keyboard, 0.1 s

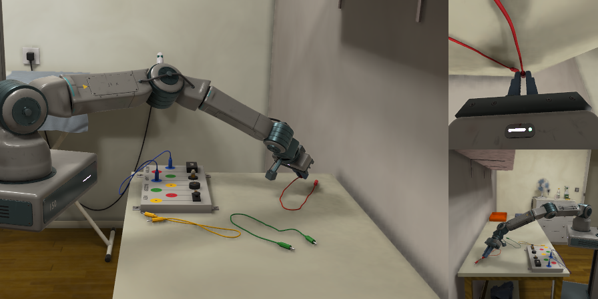R 263 561 1767, 42 66 62, -77 -10 63, 10. Camera 605, 1 27 96, 100 -4 0

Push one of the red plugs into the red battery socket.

> a15 r16 i1 e1 j3 x10
